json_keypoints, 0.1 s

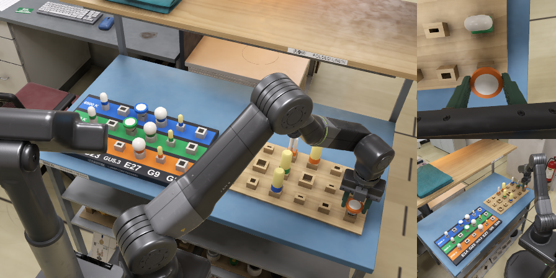R 483 -455 928, 0 0 -100, -5 -100 0, 49. Base. Camera -411 -335 1997, 66 25 -71, 36 -93 1
{"arm": {"points": [482.7, -455.3, 1048.1, 484.5, -421.1, 928.1, 481.2, -489.5, 928.1]}, "base": [0.0, 0.0, 0.000]}

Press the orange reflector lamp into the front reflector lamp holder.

{"arm": {"points": [482.7, -450.8, 1088.2, 484.3, -421.5, 968.2, 481.5, -480.1, 968.2]}, "base": [0.0, -0.1, 0.000]}
